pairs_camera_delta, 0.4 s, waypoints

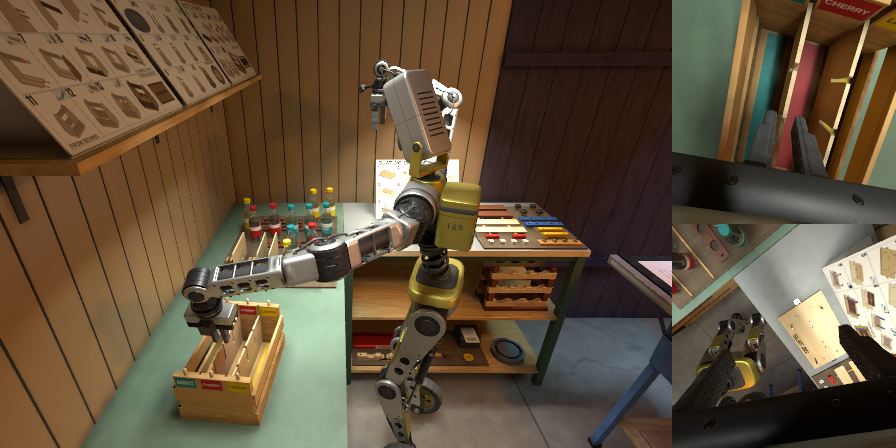R 174 -407 1505, 0 89 45, 37 -42 83, 110. L -295 290 948, 2 75 66, 99 5 -9, 18. Base. Camera 826, 0 -89 -45

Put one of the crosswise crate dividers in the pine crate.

R: position x=+0 y=+0 z=+0 | L: position x=+2 y=-78 z=-16 rotation rx=+0.0 ry=+0.2 rz=-0.5 grip=+38 | base forward=+0 left=+0 turn_left=+0.1
